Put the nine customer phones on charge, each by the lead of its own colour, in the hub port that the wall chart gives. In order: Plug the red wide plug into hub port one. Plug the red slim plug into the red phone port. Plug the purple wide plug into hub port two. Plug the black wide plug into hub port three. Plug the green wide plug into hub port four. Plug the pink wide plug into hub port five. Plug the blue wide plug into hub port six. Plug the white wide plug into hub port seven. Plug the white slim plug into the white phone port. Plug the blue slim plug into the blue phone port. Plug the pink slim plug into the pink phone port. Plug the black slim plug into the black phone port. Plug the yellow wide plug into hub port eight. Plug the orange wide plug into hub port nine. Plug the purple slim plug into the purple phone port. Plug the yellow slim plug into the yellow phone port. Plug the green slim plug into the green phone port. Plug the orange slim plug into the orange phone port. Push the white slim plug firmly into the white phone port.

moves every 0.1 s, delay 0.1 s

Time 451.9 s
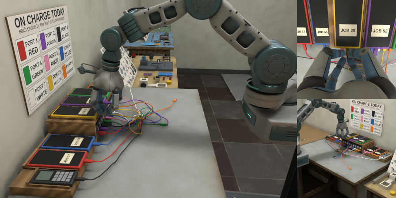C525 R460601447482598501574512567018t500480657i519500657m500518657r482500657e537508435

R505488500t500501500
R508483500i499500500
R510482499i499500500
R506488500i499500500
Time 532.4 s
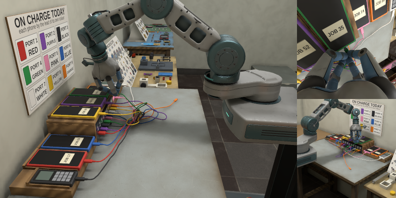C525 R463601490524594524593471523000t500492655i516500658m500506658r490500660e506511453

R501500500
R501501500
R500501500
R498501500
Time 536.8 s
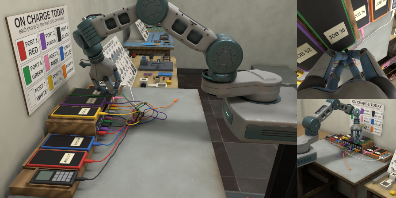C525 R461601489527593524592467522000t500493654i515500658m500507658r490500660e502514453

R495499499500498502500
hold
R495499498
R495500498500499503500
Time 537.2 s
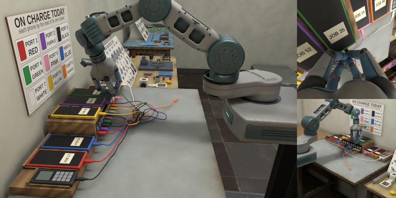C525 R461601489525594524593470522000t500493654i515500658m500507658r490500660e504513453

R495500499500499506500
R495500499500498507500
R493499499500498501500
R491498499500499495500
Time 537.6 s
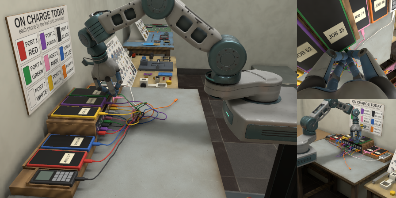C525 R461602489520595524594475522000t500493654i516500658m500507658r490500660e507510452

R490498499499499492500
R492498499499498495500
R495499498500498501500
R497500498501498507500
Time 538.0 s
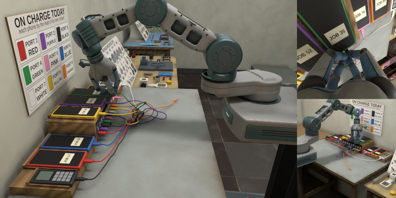C525 R460601490529593523591466522000t500493654i516500658m500507658r490500660e501516454

R496501498501499510500
R495500498500499509500
R493499499500498502500
R492499499500498496500
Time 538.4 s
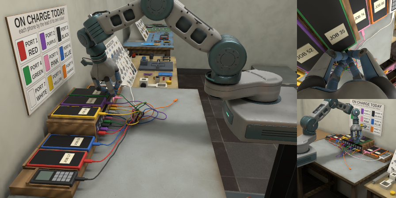C525 R460602489520595525594475522000t500493654i516500658m500507658r490500660e506511452

R492499499
hold
hold
R499500499500499500500
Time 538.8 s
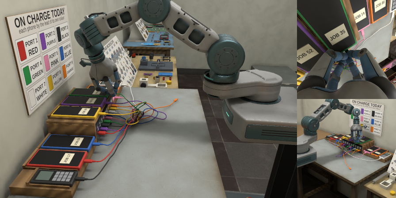C525 R460601490525594524593470522000t500493654i516500658m500507658r490500660e503514453

R498499499500499501500t500519488
R499499498t500512492i471500480m500473479r531500476
R499499498499498501500t500498499i489500492m500495493r509500491
R500498499t500489503i502500499m500511499r492500497
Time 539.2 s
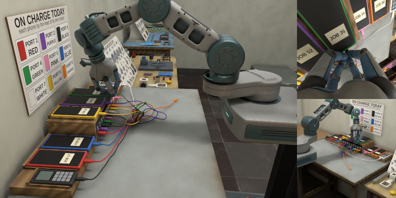C525 R460601489524594525593470522000t500493655i516500659m500507658r490500660e504513452

R500497499t500487503i504500499m500513500r490500498
R501496499t500487504i505500500
R502497499t500488503i504500500r495500500
R502496498t500490503
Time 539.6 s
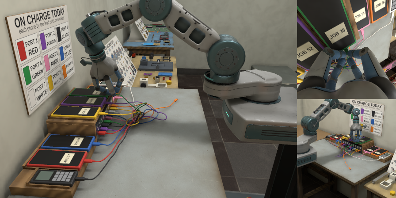C525 R461600489524594524593471523014t500484656i518500657m500518657r482500657e505512452

R501496498t500491503
R502496499
R503496500
R504492500
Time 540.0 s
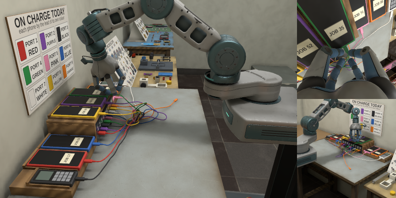C525 R462599489523594524593471523025t500476658i520500657m500520657r480500657e506510452

R506488500t500503499
R508484500t500505498
R508483499t500506498
R505489499
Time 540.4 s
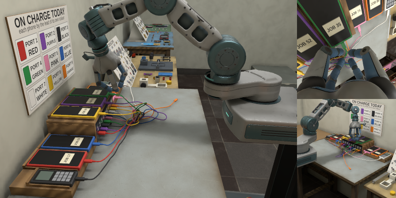C525 R464594489523594524593471523025t500476658i520500657m500520657r480500657e509507451

Rt500502500
hold
hold
R509501506500505501500t500499500r499500500
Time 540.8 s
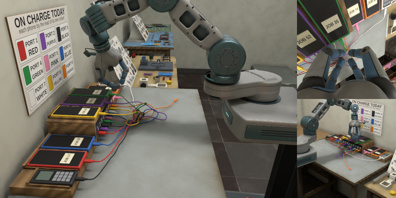C525 R466591489523594524593471523021t500480657i520500657m500520657r480500657e510505451

R518503513499510503500
R525504518498514505500
R529504521498517505500
R532505522499518505500
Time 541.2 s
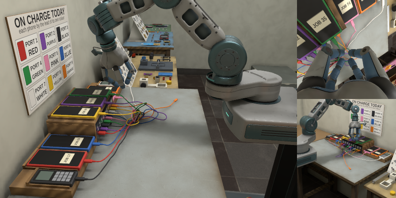C525 R472592493522595520596475511022t500479657i520500657m500520657r479500657e515503453

R532505523499518506500
R532505522499518506500
R533506522500518506500
R533508521500518506500
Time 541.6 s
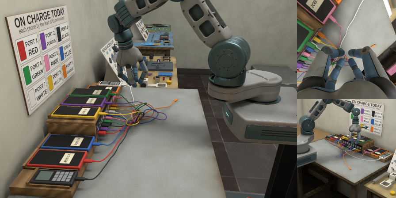C525 R486595503519597513597483485022t500479657i520500657m500520657r479500657e525498458

R533510520500518506500
R533512519501518506500
R533514518501518505500
R534516516502518505500
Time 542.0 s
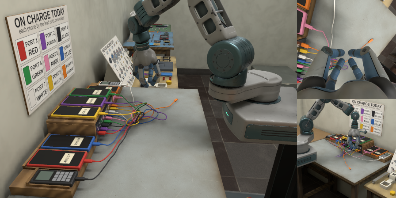C525 R500599511513599509591492459022t500479657i520500657m500520657r479500657e533495462

R534518516502518506500
R534520514503518506500
R534522513503518505500
R534523512503517504500
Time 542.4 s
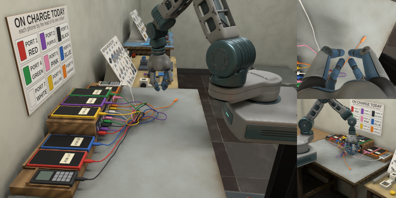C525 R514607518507599509577500436022t500479657i520500657m500520657r479500657e540495467

R532522511504517504500
R527519509503514504500
R520514506503510503500
R511507504502506501500
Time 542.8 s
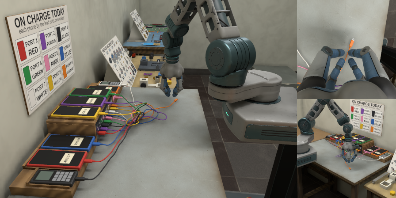C525 R528617523503599512559508419022t500479657i520500657m500520657r479500657e544496473

R504502501
hold
hold
R501506504
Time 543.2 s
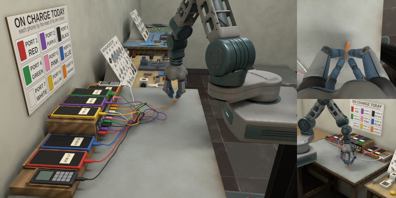C525 R531618524503599514554510417022t500479657i520500657m500520657r479500657e545496474

R502512507
R503513507
R502509505
R501507502
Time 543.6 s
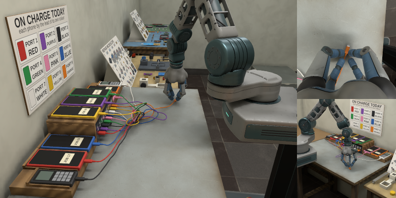C525 R532623526503599514554510417022t500479657i520500657m500520657r479500657e544499478

R500507501
R500506501
R500504500
hold
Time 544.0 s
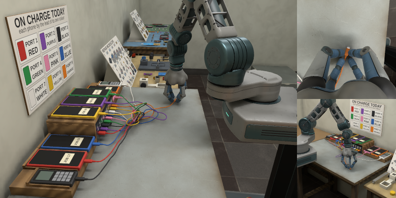C525 R532626527503599514554510417022t500479657i520500657m500520657r479500657e544500481

R500501500
hold
R500500500
hold
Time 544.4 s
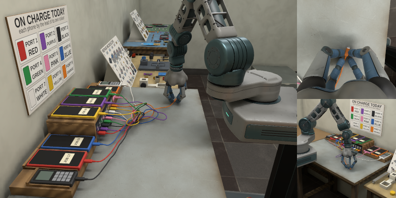C525 R532626527503599514554510417022t500479657i520500657m500520657r479500657e543501481

hold
hold
R500499500
hold
hold
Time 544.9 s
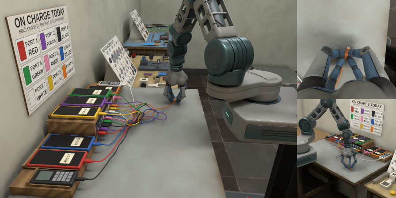C525 R532626527503599514554510417022t500479657i520500657m500520657r479500657e543501481

hold
Rt500505500i496500500m500495500r505500500
hold
hold
Rt500505500i496500500m500495500r505500500
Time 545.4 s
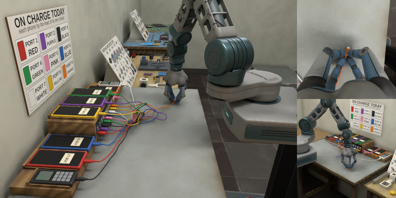C525 R532626527503599514554510417014t500483657i517500657m500517657r483500657e543501481

Rt500505500i496500500m500495500r505500500
Rt500505500i496500500m500495500r505500500
R500501499499500500500t500505500i496500500m500495500r505500500
Rt500505500i495500500m500495500r505500500
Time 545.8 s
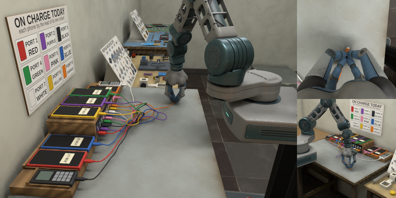C525 R532625527503599514554510417005t500488658i514500657m500512658r487500658e543501481

Rt500502499m500494499r506500499
Rt500501499i494500500m500493499r507500499
Rm500492499r508500499
R500502500i493500499m500492498r509500498
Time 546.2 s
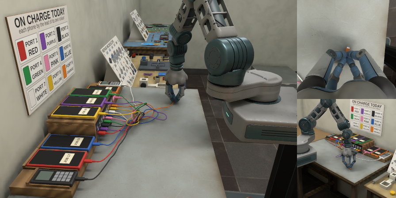C525 R532625527503599514554510417003t500488658i512500659m500510659r488500660e543500481

Rt500501499i492500498m500491497r510500497
R500502500i491500498m500491497r510500497
Ri490500498
Rt500506497i488500494m500486493r514500493
Rt500516491i474500483m500471481r529500481
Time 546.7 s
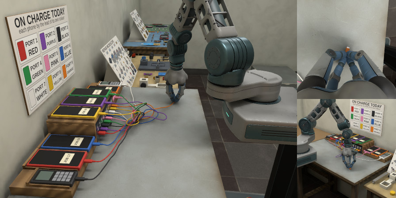C525 R532625527503599513554510417004t500488658i511500661m500510661r489500662e544500480

Rt500525484i462500470m500459468r542500468
Rt500526483i459500466m500456464r545500464
R500499500r544500464
Ri460500467
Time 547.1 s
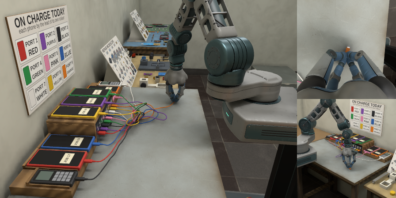C525 R532625526503599513554509417000t500492656i509500659m500508660r491500661e544500480

R500499500t500520486i464500471m500461469r539500469
Rt500508494i481500485m500481485r520500485
Rt500493500i503500496m500504495r497500495
Rt500487501i512500498m500513497r488500497
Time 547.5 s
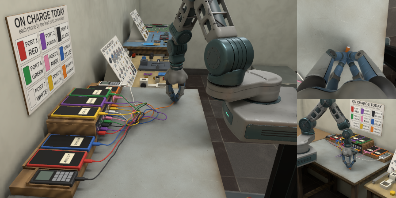C525 R532624526503599513554509417000t500491656i510500658m500509660r490500660e544500480

hold
Ri509500501r491500500
Rt500498501i504500501
hold
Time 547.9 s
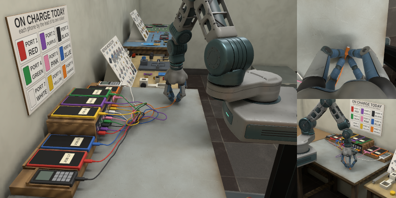C525 R532624526503599513554509417023t500479657i521500657m500521657r480500657e544500480

hold
Rt500501500i499500500m500499500r501500500
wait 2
R501502500
R501503501
R501504501501499500500
R501504500
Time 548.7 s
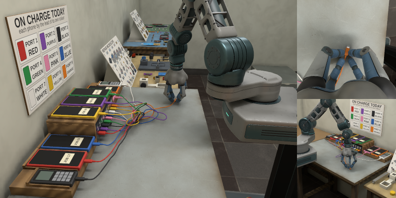C525 R532625526503599513554509417022t500479658i520500657m500521657r479500657e544500481

hold
hold
Rt500505500i495500500m500496500r505500500
hold
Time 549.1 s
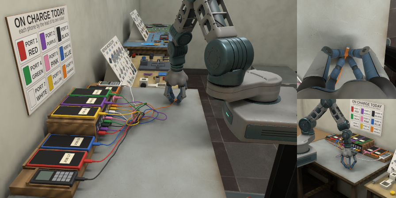C525 R532626526503599514555510417022t500480658i520500657m500521657r480500657e544501481

Rt500505500i495500500m500496500r505500500
Rt500505500i495500500m500496500r505500500
Rt500505500i495500500m500496500r505500500
Rt500505500i499500500m500496500r505500500
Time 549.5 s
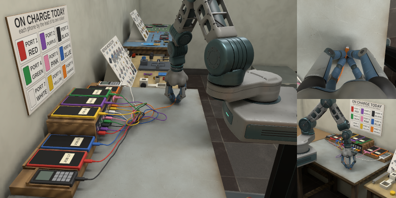C525 R532626526503599514555510417011t500486658i515500658m500516657r485500658e544501481

R500501500t500506499i500500499m500496500r500500499
Rt500501499m500496500
Rm500495500
Rm500495500
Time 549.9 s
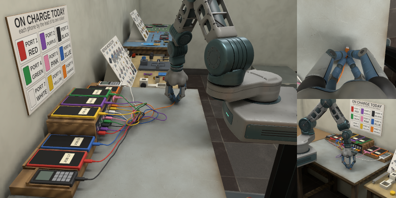C525 R532626527503599514555510417005t500488658i516500658m500512657r486500657e544501481

Rm500495500
R500501500t500505498i493500497m500494497r506500498
Rt500506497i492500496m500493495r508500496
Ri492500496m500493495
Rt500507496i490500495m500492495r506500496
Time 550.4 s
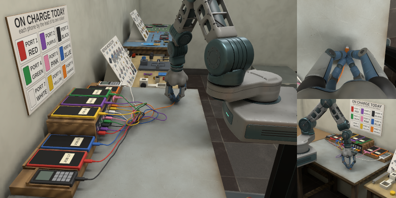C525 R532626527503599514555510417002t500487658i515500657m500508657r488500656e543501481

Rt500508496i489500495m500492496r507500497
Rt500509496i488500494m500491495r508500496
Rt500510495i487500493m500490494r510500495
Ri486500493m500489494r511500494
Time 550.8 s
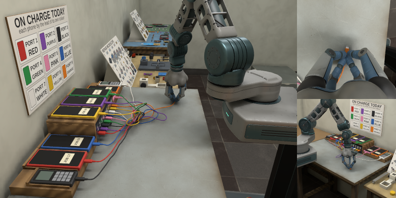C525 R532626527503599514555510417001t500487658i515500657m500507656r488500656e543501481

Rt500511494i484500491m500488492r512500493
Rt500512494i483500491m500486492r514500493
Rt500513493i482500490m500485491r515500492
Ri481500489m500484490r516500491
Rt500514492i480500488m500483489r517500490
Rt500515492i479500488m500482489
Rt500516491i478500487m500481488r519500489
R500502500i476500486m500480487r520500488
Rt500517490i475500485m500479486r521500487
Rt500518489i474500484m500478485r522500486
Rt500519489i473500483m500477484r522500485
Rt500519488i472500482m500476483r523500484
R500500500t500520488m500475482r524500484
R500498500t500521487i470500480m500474481r525500483
R500496500m500473480r526500482
R500491500t500522486i468500478m500472479r527500481
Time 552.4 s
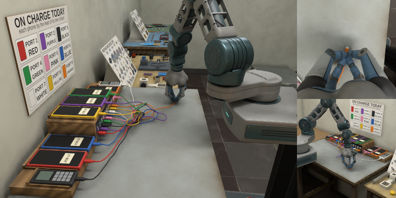C525 R532626527503599514555510417000t500487658i515500657m500507656r489500656e544501481

R499487501500499501500t500523485m500471478r528500480
R494487503500493500500t500524485i467500477m500471477r529500479
R489489505500487500500t500524484i466500475m500470476r530500478
R486489507500484500500t500525483i465500474m500469475r531500477
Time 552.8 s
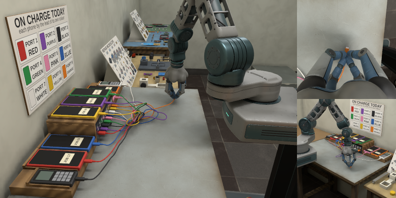C525 R531621527502599514558510420000t500487658i515500657m500506656r489500656e545498478

R485488508500482500500t500526483i464500473m500468474r531500476
R484488508500481500500
R482489508500481500500
R481491507500481500500
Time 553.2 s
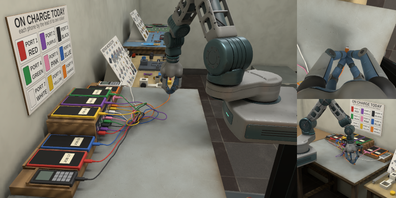C525 R525616530499599514577510438000t500487658i515500657m500506656r489500655e544497478

R481493507500481500500
R481495506501481500500
R480497505501481501500
R479497505500482501500
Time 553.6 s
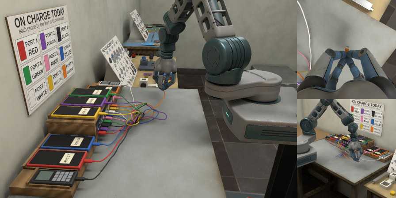C525 R516613533495599514592510462000t500487658i515500657m500506656r489500655e542497478

R479498505500482500500
R479499505500481500500
R479498505500481501500
R478499505501481501500
